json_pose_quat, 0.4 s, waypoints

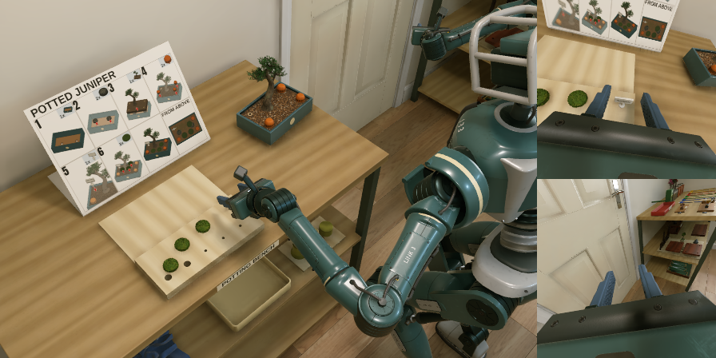R 516 -390 950, 58 -76 -30, -78 -62 4, 42. L 442 500 906, 83 -4 -55, -5 -100 -1, 53. Base. Camera -286 1052 1957, 49 -46 -74, -68 -73 0
{"right": {"position": [0.516, -0.390, 0.950], "rotation": [0.272, 0.729, -0.341, 0.527], "gripper": 0.042}, "left": {"position": [0.442, 0.500, 0.906], "rotation": [0.008, 0.881, -0.024, 0.473], "gripper": 0.053}, "base": [0.000, 0.000, 0.000]}

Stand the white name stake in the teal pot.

{"left": {"position": [0.451, 0.500, 0.884], "rotation": [-0.003, 0.881, -0.003, 0.473]}}
